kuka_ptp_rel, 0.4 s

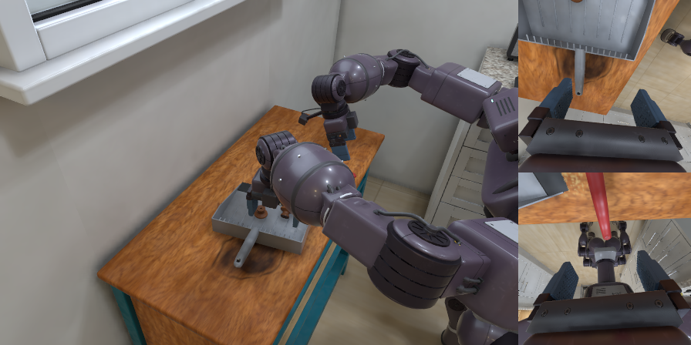R joints 142 44 -74 89 119 -105 71, 684 30 168, -37 -6 -93, 17 -99 -1, 94. L joints -8 129 57 96 -68 84 -45, 742 340 153, -1 1 -100, -99 -16 0, 94. Torso joints 23. Camera 468 914 783, 37 -68 -63, -87 -48 0

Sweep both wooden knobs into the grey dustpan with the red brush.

END
